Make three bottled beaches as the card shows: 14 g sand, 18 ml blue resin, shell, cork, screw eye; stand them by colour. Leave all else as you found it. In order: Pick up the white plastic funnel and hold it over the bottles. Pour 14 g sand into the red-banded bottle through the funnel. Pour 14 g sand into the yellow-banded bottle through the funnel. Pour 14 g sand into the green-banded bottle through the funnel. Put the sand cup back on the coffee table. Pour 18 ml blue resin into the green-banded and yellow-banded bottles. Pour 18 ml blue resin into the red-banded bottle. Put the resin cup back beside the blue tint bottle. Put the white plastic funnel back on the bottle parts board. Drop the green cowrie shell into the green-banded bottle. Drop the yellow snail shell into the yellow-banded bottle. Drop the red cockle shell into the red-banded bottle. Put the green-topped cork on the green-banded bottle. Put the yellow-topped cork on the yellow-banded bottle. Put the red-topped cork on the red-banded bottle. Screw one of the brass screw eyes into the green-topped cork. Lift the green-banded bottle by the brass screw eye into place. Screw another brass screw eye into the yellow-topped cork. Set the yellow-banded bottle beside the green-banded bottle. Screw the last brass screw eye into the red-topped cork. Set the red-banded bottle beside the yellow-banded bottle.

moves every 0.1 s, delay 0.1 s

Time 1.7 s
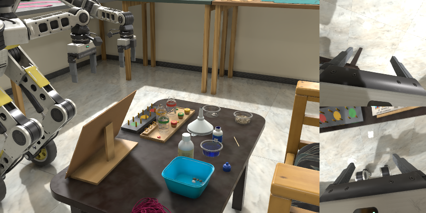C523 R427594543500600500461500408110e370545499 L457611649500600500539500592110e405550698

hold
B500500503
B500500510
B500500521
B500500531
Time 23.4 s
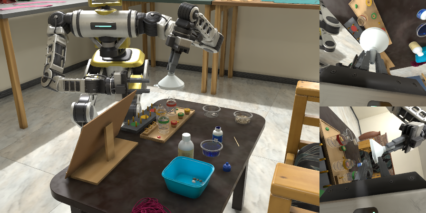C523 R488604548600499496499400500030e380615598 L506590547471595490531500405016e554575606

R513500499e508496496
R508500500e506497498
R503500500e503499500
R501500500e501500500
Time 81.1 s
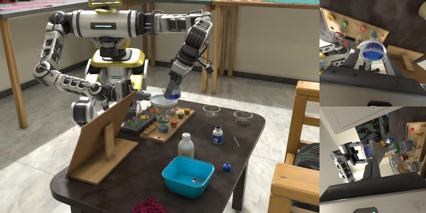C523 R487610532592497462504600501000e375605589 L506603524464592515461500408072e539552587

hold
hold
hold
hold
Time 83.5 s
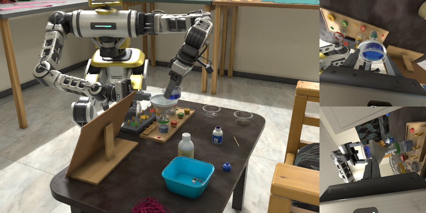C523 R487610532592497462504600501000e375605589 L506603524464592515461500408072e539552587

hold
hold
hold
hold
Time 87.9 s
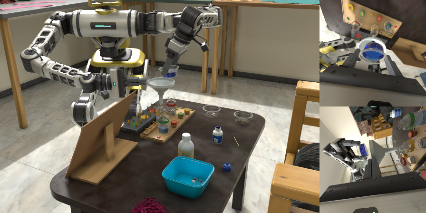C523 R484600545600497496503600502000e367588581 L503590542463592515462500407072e550549600

R500516500 L500520500
R500516500 L500520500
R500515500 L500518501
R500511500 L500514501
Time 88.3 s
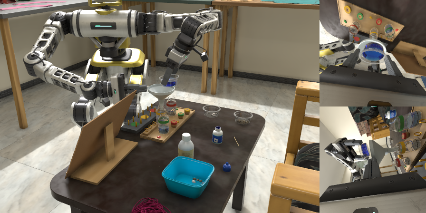C523 R484606545600496496504600502000e369592583 L503599542463592515462500407072e551552600

R500507501 L500510500
R500503500 L500505500
L500502500
hold
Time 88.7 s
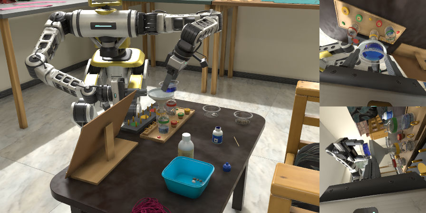C523 R484610545600496496504600502000e370594584 L503603542463592515462500407072e551554600

hold
hold
hold
hold
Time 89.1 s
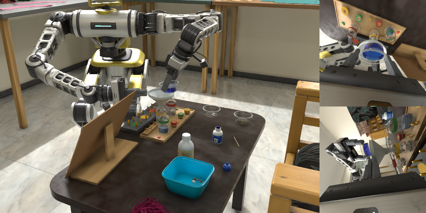C523 R484610545600497496504600502000e370594584 L503604542463592515462500407072e551554600

hold
L501499500498500497500
L502498500497500493500
L501498500497500491500e498491499
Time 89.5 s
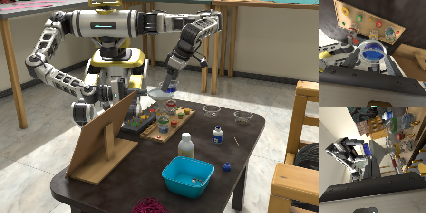C523 R484610545600497496504600502000e370594584 L504604542465592514462499407072e552553600

L501499499496500490500
L501498499496500489500
L500498500496500489500
L500498500495500488500
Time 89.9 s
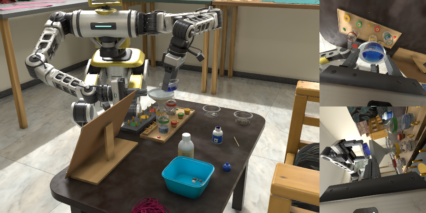C523 R484610545600496496504600502000e370594584 L504603542479597508462500407072e551550600

L501498500495500488500
L500498500496500489500
L500498500496500490500
L500498500496500491500
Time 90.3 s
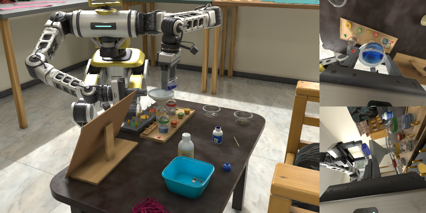C523 R484610545600496496504600502000e370594584 L504602542497600501462500407072e549548599

L500499500497500493500
L499499500499500496500
hold
hold
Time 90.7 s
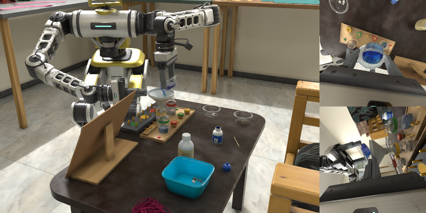C523 R484610545600497496504600502000e370594584 L504601542507600497462500407072e548546597

hold
hold
hold
hold
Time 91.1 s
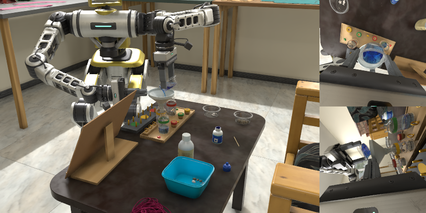C523 R484610545600497496504600502001e370594584 L504601542507600497462500407072e548546597

L501500500500500501500
L501501500502500505500
L500502500504500509500
L499502500505500512500
